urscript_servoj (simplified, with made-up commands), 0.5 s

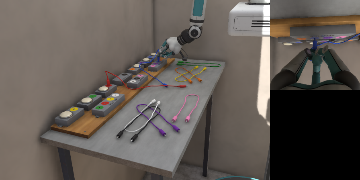R joints 44 62 108 -49 -48 -24, 583 -304 82, 81 0 -58, 49 55 68, 18, tips 0 20 116, -4 5 130, 5 7 143, 15 -16 88, -9 -2 143. Torso joints 884. Base. Camera 78 1074 473, 41 -83 -38, -91 -42 -5
servoj([0.7621, 1.0887, 1.8790, -0.8614, -0.8312, -0.4222])
rq_move(226)
set_thumb([0.000, 0.020, 0.116])
set_index([-0.004, 0.005, 0.130])
set_middle([0.005, 0.007, 0.143])
set_ring([0.015, -0.016, 0.088])
set_little([-0.009, -0.002, 0.143])
set_torso([0.884])
set_base([0.000, 0.000, 0.0000])

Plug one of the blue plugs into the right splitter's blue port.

servoj([0.7610, 1.0670, 1.8939, -0.8664, -0.8246, -0.4142])
rq_move(231)
set_thumb([0.000, 0.024, 0.112])
set_index([-0.015, 0.005, 0.117])
set_middle([-0.001, 0.000, 0.137])
set_ring([0.012, -0.017, 0.093])
set_little([0.000, 0.002, 0.137])
